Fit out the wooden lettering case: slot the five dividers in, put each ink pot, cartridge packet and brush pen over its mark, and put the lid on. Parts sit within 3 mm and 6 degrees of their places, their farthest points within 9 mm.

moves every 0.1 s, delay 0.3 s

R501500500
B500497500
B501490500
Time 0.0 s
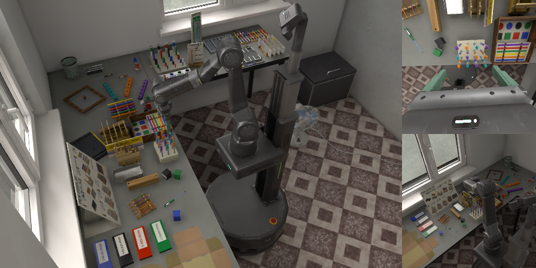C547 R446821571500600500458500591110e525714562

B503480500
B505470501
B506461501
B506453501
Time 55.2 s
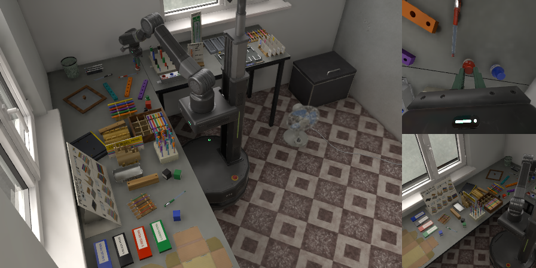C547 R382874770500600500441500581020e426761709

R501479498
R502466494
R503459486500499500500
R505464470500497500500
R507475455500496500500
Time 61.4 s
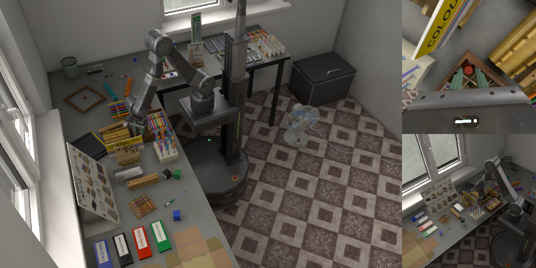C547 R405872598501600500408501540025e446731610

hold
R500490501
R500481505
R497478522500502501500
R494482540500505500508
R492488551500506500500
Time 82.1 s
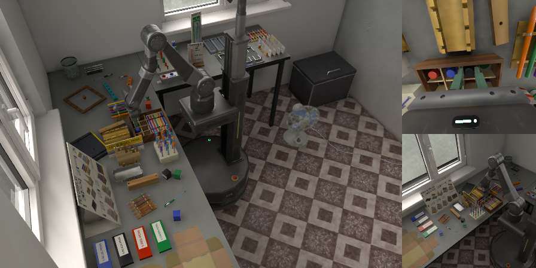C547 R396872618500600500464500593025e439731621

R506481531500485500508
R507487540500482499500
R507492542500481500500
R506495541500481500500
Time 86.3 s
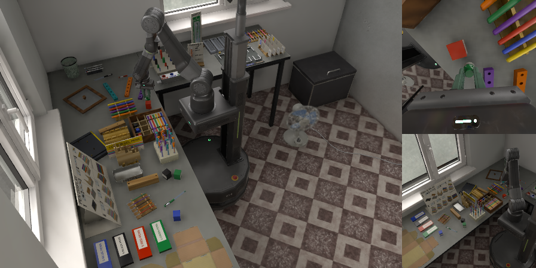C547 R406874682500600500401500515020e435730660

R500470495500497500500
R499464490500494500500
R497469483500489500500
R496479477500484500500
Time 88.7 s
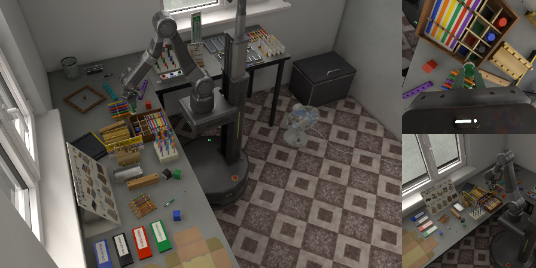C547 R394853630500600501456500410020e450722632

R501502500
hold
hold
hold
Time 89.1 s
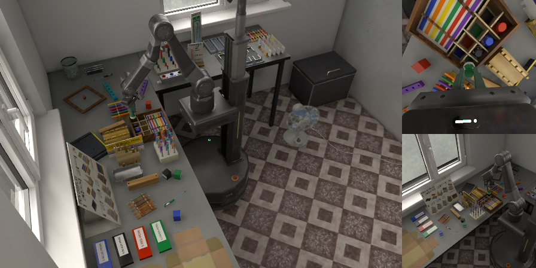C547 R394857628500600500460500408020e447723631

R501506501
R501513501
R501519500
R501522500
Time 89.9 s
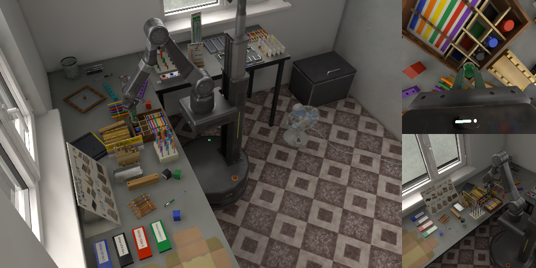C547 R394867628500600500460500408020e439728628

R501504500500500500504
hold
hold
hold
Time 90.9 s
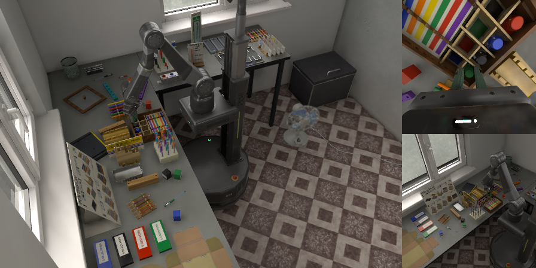C547 R394872628500600500460500408024e436731626

R504453493
R509449486500502500500
R513451478500503500521
R518459468500503500500
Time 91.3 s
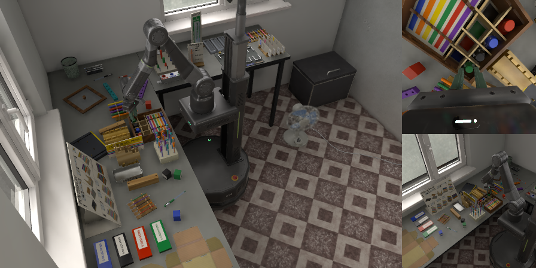C547 R394861627500600500460500409024e448724630

R523469461500504500500
R526480456500505500500
R527488453500505500500
R528494451500505499500
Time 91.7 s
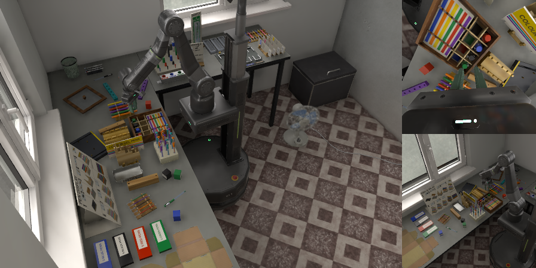C547 R400842616500600500456500410043e465717632

R528495451500505499500
R528496451499505500500
R528496451499505500500
R528497451499505499500
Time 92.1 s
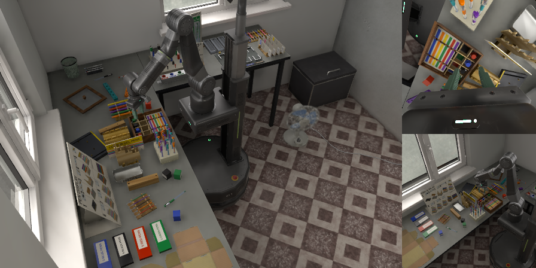C547 R412837595500600501449501414045e472716627

R527497451499505499500
R527496451499506500500
R528496451500506500500
R528498451500505500500
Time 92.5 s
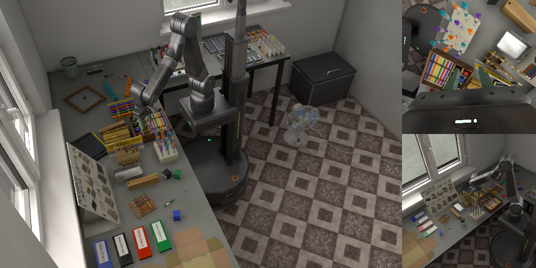C547 R423835574500600500443500418045e476716621

R527502451499505499500
R526510453499505499500
R524520457499505500500
R520533464499504500500
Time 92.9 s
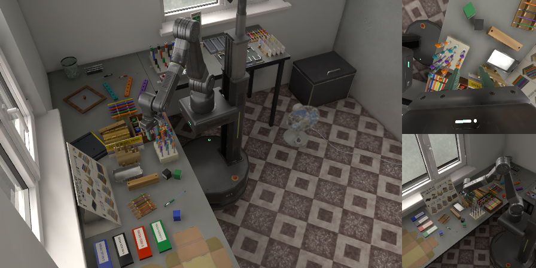C547 R435833553499600501436500423045e479719611

R516543472499503500500
R510549482
R506549491
R502541497
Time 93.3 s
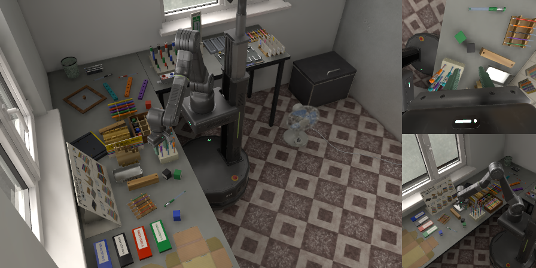C547 R444844535500600500431500427045e479727595

R501530499
R500517501
R500508501
R500503501500501500500
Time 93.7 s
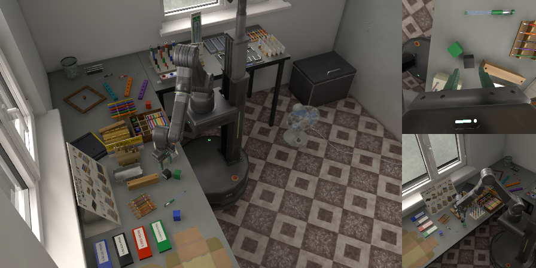C547 R447863531500600500431500428045e477735583

hold
hold
hold
hold
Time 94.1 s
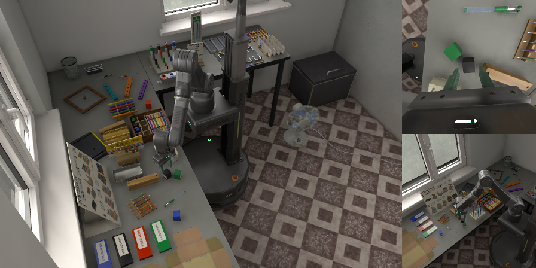C547 R447867531500600500430500428045e477737581

hold
R500499502
hold
R500499502
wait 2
R500504501
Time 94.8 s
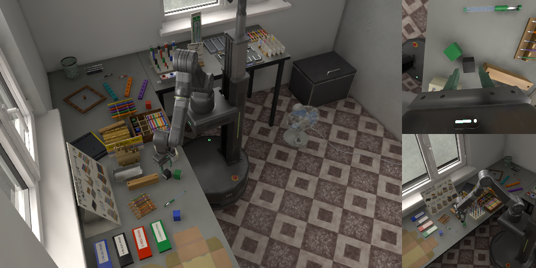C547 R447867531500600500430500428045e477736581

R500509501
R500512501
R501513501
R501510501
R500506501
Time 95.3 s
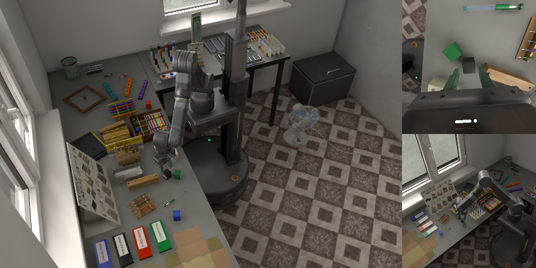C547 R447870531500600500430500428045e476738580

hold
hold
R501500501500500500497
hold
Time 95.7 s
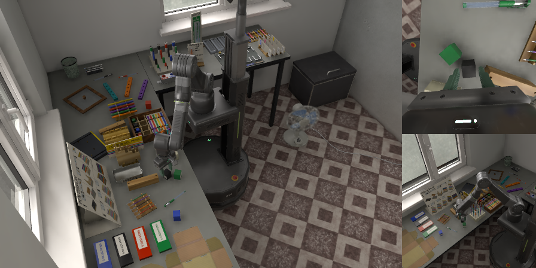C547 R447874531500600500430500428045e476740578

hold
R500499501
hold
hold
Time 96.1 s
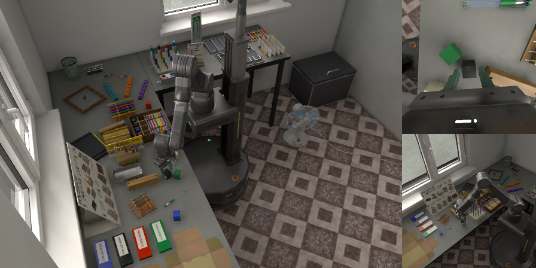C547 R447874531500600500430500428045e476740577

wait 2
R500499501499500500497
hold
R500499501500500500497
hold
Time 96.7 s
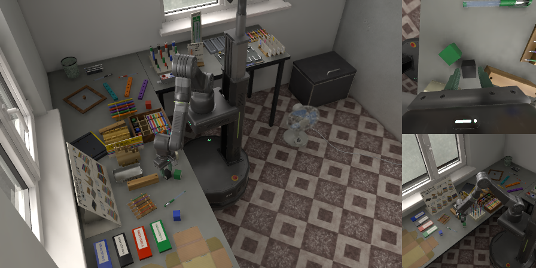C547 R447874531500600500430500428039e476740577

R501499501500500500497
hold
R500499501500500500497
hold
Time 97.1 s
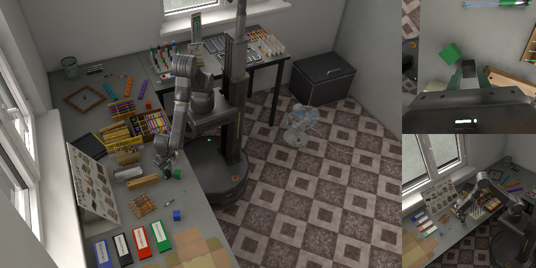C547 R447874531500600500430500428033e476740578

R500499501500500500497
hold
R500499501500500500497
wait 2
R501491501
R501480501
R500466501
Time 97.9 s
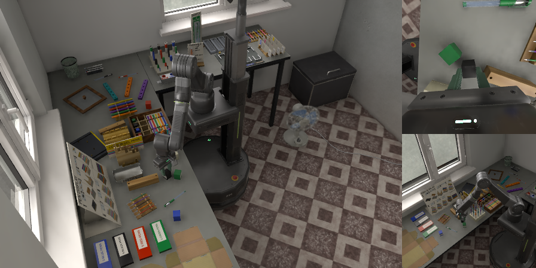C547 R447874531500600500430500428033e476740577

R499455502
R499448504
R498447508500501500500
R495448513500502500500
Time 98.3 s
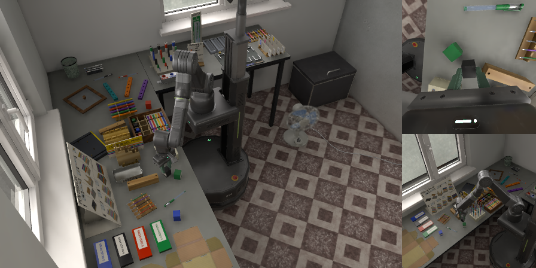C547 R447864531500600500430500428033e478733585

R492450518500503500500
R489454525500505500500
R486460532500506500500
R482470540500507500500
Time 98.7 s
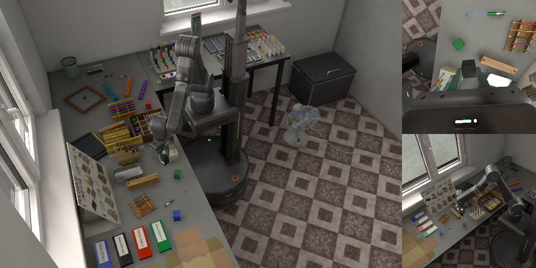C547 R445841535500600500429500430033e480723601

R479480545500507500500
R478488548501508500500
R478493550501509500500
R478496550500509500500
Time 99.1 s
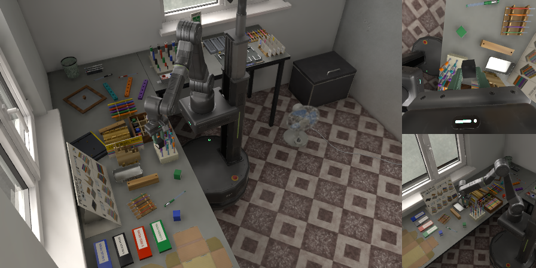C547 R438826550500600499423500437033e481717617

R478497550500508500500
R477500549501508500500
R477504548501509501500
R479514546501508501500
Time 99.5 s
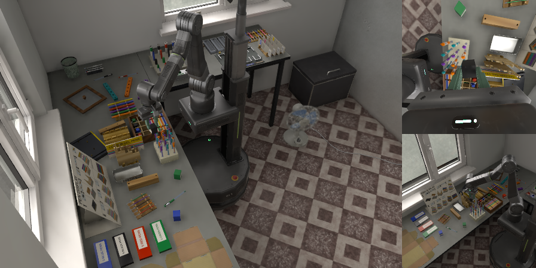C547 R429823571500600499415500447033e482714629

R481524542500507500500
R484536533500506500500
R488544525501505501500
R493549516
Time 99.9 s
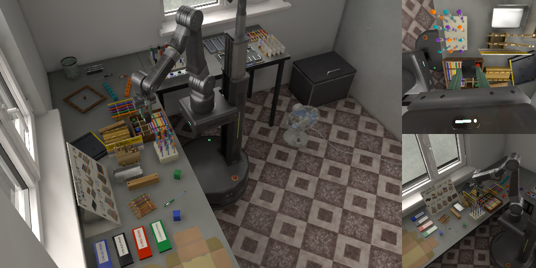C547 R420827591500600500409500458033e479713633

R496547510500501500500
R498538505
R499527502
R500516500
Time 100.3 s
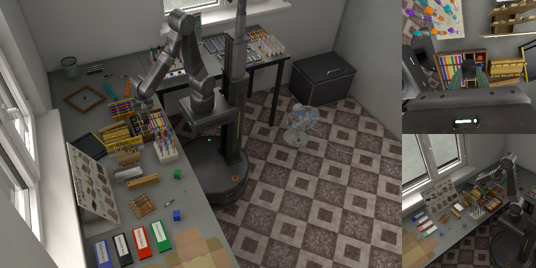C547 R415846601500600500407500463033e467717625

R501508500
hold
hold
hold
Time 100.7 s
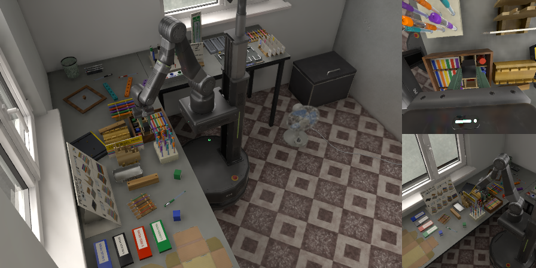C547 R415857601500600500407500463033e461721620

hold
hold
hold
R501500500
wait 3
R501505501
R501513501
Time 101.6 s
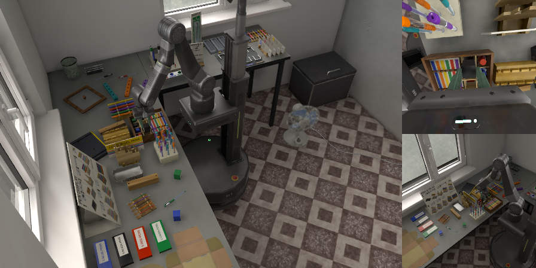C547 R415857601500600500407500463033e461721620

R500519500
R500522500
R501522500
R501519501
